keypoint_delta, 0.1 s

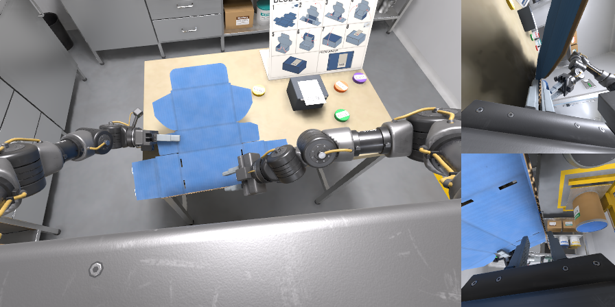R -7 657 238, -69 72 5, 16 21 -96, 36. L -181 658 391, 100 8 1, 8 -85 -52, 3. Base. Head -6 63. Camera 1579, 0 89 45, 100 0 0

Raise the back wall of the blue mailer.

R516459511505508464499496536 L499494495500514503500502504 B500500500
